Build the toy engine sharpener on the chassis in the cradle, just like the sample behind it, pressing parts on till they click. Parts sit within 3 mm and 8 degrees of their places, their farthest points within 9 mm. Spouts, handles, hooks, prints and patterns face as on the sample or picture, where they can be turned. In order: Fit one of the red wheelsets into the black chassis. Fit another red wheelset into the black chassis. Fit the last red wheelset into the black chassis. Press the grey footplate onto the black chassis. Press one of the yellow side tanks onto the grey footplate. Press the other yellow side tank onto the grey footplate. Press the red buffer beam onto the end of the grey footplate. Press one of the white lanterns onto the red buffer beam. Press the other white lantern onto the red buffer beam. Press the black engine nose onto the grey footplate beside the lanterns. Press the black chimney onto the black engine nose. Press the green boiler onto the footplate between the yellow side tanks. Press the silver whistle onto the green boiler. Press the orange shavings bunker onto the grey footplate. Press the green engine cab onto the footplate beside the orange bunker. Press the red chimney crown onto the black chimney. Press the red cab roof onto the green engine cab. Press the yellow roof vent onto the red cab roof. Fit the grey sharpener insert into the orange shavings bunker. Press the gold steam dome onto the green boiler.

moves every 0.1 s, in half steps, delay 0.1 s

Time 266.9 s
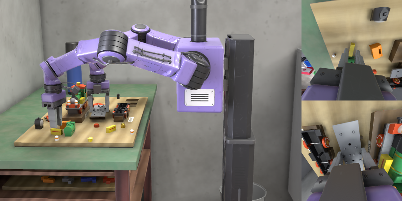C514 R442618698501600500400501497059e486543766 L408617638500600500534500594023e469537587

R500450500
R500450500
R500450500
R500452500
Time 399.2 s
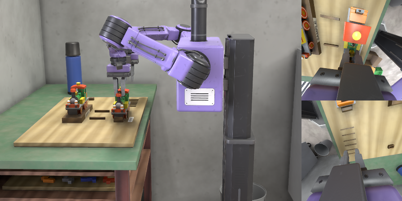C514 R471597754499600500400499508022e540547802 L465601693501600500600499492018e470527612

hold
R500500500
hold
L500500500
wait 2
L500502500
L500506500
L500510498
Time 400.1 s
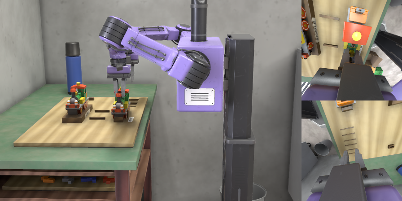C514 R471597754499600500400499508022e540546802 L465602693501600500600499492018e470527612

L500512498
L500514500
L500516500
L502516500
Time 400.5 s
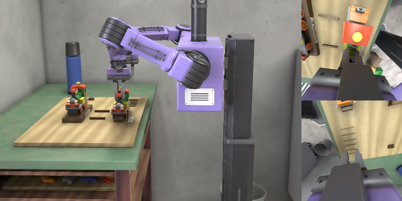C514 R471597754499600500400499508022e540546802 L465604693501600500600499492018e469528612

L500520500
L500520500
hold
L500510500
L500502500
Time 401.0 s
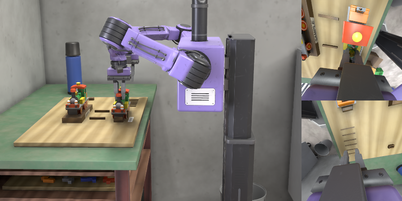C514 R472597754499600500400499508022e540546802 L465604693500600500600500492018e469528612

L500496500
L500494500500500500500
hold
hold
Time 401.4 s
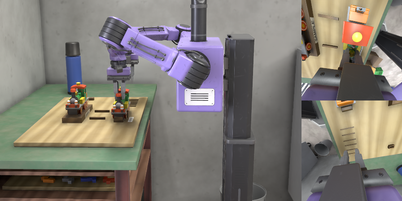C514 R471597754499600500400499508022e540547802 L465604693501600500600499492018e470527612

hold
L500496500
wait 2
L500500500
L500504500
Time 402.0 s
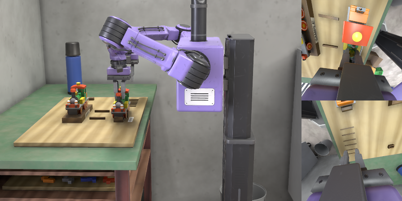C514 R471597754499600500400499508022e540546802 L465604693500600500600500492018e470527612

hold
L500502500500500500510
L500502498500500500505
L500498500e498506498
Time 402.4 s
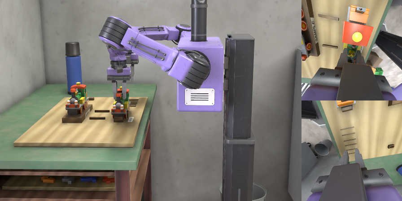C514 R471597754499600500400499508022e540546802 L465604693500600500600500492028e470527612

L502484500e502498496
L502464500e506488496
L500448498e512478493
L500442496e514476491
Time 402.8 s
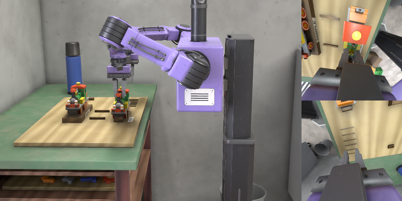C514 R471597754499600500400499508022e540547802 L465600693500600500600500492023e470527611

L499448486e513478483
L497458470e510482467
L493474438e509488439
L488484409e512496411
